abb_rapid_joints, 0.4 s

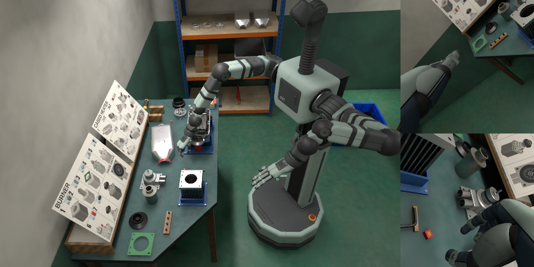R joints 107 1 -7 81 -14 11 -11, 611 -211 887, 0 0 -100, 98 19 0, 16, tips 13 20 104, 13 59 105, 5 37 63, -9 34 55. L joints 152 74 50 118 68 -6 -60, 454 329 1154, -1 0 -100, -97 26 1, 25, tips 46 -87 63, 22 -121 81, 4 -129 85, -15 -122 82. Torso joints 823. Base. Camera 959 849 2060, -29 -67 -68, -89 45 -7
T_ROB_R: MoveAbsJ [106.8,1.4,-7.0,80.7,-14.0,10.6,-10.5], vmax, fine, tool0;
T_ROB_R: g_MoveTo 15.8;
T_ROB_R: Set_thumb [12.8,19.7,104.0];
T_ROB_R: Set_index [13.0,59.3,105.3];
T_ROB_R: Set_middle [5.5,36.8,62.7];
T_ROB_R: Set_ring [-8.7,33.7,55.3];
T_ROB_L: MoveAbsJ [151.6,74.1,49.9,118.3,67.9,-5.8,-60.3], vmax, fine, tool0;
T_ROB_L: g_MoveTo 25.1;
T_ROB_L: Set_thumb [46.4,-87.4,62.5];
T_ROB_L: Set_index [22.2,-121.2,80.9];
T_ROB_L: Set_middle [3.7,-129.0,85.4];
T_ROB_L: Set_ring [-14.7,-121.6,81.7];
Set_torso [823.2];
Set_base [0.0,0.0,0.0];

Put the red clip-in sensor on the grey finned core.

T_ROB_R: MoveAbsJ [95.4,-2.4,0.5,67.3,6.9,9.3,9.5], vmax, fine, tool0;
T_ROB_R: g_MoveTo 15.7;
T_ROB_R: Set_thumb [12.9,19.1,104.1];
T_ROB_R: Set_index [12.9,58.7,105.3];
T_ROB_R: Set_middle [5.5,36.8,62.1];
T_ROB_R: Set_ring [-8.7,33.6,55.0];
T_ROB_L: MoveAbsJ [151.7,74.1,49.9,118.5,67.9,-5.8,-60.1], vmax, fine, tool0;
T_ROB_L: g_MoveTo 25.4;
T_ROB_L: Set_thumb [46.7,-87.8,62.8];
T_ROB_L: Set_index [22.3,-122.4,79.9];
T_ROB_L: Set_middle [3.8,-129.3,85.2];
T_ROB_L: Set_ring [-14.9,-121.4,81.8];
Set_base [-0.1,0.0,0.0];
